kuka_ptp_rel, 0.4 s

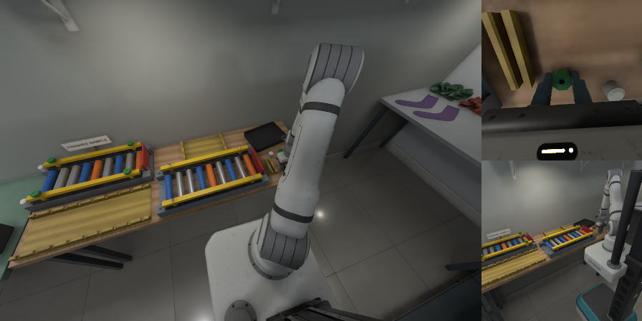R joints 34 38 123 -1 19 -35, 418 -240 17, 0 0 -100, 3 -100 0, 29. Torso joints 522. Base. Camera -4 129 740, 59 -17 -79, -28 -96 0

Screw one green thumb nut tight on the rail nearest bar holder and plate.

PTP_REL {A1 -0.76, A2 -9.01, A3 0.07, A4 0.19, A5 8.94, A6 -0.45}
GRIP(18.7)
